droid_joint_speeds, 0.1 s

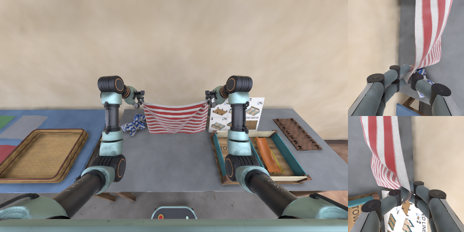R joints 35 3 100 15 -101 3, 650 -205 404, 54 21 -82, 84 0 55, 0, tips 0 -5 145, 12 4 148, -12 4 147. L joints 35 1 100 13 -101 3, 650 195 404, 54 -21 -82, -83 0 -55, 0, tips 0 6 146, 12 -1 147, -12 -1 146. Torso joints 872. Base. Head 0 48. Camera 131 0 852, 67 0 -74, 0 -100 0

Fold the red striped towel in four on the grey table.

[0.24, 0.00, -0.14, -0.01, 0.15, -0.05, 1.00, 0.000, 0.000, 0.000, 0.000, 0.000, 0.000, 0.000, 0.000, 0.000, 0.25, 0.08, -0.18, 0.11, 0.18, -0.04, 1.00, 0.000, 0.000, 0.000, 0.000, 0.000, 0.000, 0.000, 0.000, 0.000, 0.000, 0.000, 0.000, 0.00, 0.00, 0.00]
